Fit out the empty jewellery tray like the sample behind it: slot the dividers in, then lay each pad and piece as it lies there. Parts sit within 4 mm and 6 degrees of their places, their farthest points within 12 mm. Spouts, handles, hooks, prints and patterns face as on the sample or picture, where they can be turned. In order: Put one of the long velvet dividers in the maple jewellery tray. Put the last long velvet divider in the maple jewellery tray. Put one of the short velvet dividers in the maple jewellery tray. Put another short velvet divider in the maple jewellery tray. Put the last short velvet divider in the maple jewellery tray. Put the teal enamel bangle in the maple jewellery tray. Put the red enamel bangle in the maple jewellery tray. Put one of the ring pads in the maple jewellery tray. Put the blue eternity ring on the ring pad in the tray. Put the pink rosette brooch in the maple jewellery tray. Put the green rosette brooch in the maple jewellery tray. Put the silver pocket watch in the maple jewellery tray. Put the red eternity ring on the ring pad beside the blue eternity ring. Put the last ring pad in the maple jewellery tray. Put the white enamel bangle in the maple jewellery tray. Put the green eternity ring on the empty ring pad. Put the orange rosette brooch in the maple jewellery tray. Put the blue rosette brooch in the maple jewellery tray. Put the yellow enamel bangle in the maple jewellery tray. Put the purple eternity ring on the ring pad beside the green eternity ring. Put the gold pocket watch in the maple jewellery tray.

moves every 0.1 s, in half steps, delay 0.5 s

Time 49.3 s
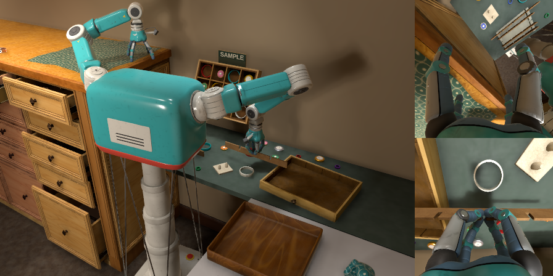C530 R556733617503600503484498599005t500492622i509500622m500510622r490500623e582629573 L416641698501600500590499456126t500573623i573500623m500427623r427500623e350615686

R572498425503504497500m499469475
R567498420m499469475
R561498418503502497500m498469475
R554498420503504497500m498469475
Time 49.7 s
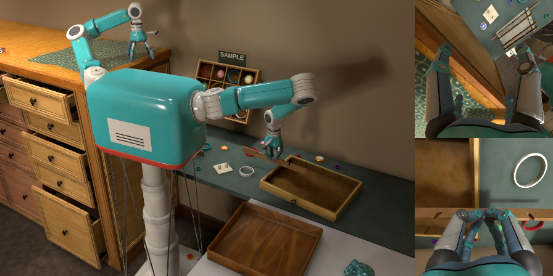C530 R575733604505600505487496599005t500492622i509500622m500510622r490500623e583629552 L417641698501600500590499456126t500573623i573500623m500427623r427500623e350615686

R545500425t499521486i470501475m498469475
R533504443501502498500t499521486i470501475m498469475
R522506461t499521486i470501475m498469475
R510504480i470501475m498469475
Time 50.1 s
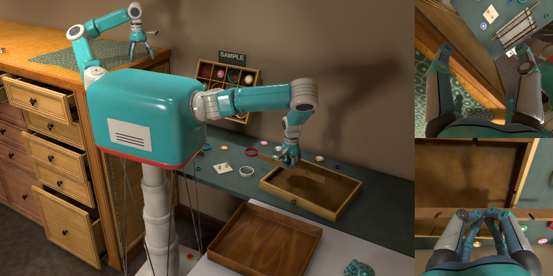C530 R591734588507600506489495599005t500492622i509500622m500510622r490500623e579627536 L417641698501600500590499456126t500573623i573500623m500427623r427500623e350615686

Ri470501475m498469475
Ri470501475m498469475
R498498499t499521486i470501475m498469475
Rt499521486i470501475m498469475
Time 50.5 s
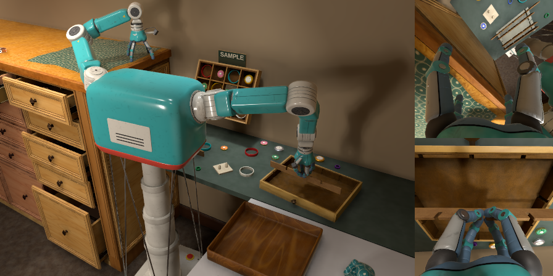C530 R601734571509599508491493599005t500492622i509500622m500510622r490500623e575625526 L416641698501600500590499456126t500573623i573500623m500427623r427500623e350615686

Rt499521486i470501475m498469475
Rt499521486i470501475m498469475
Rt499521485i470501475m498469475r533501472
Rt499521485i470501475m498469475r533501472
